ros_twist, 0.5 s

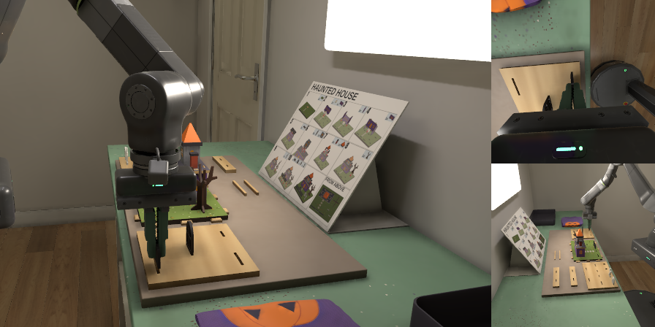R 353 -460 59, 0 0 -100, -99 17 0, 3. Base. Camera 165 -1072 366, 46 85 -26, 88 -47 4

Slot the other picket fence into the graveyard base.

twist: {linear: {x: 0.029, y: 0.139, z: 0.053}, angular: {x: 0.00, y: 0.00, z: 0.00}}
gripper: {position: 0.000}
cmd_vel: {linear: {x: 0.000, y: 0.000}, angular: {z: 0.000}}
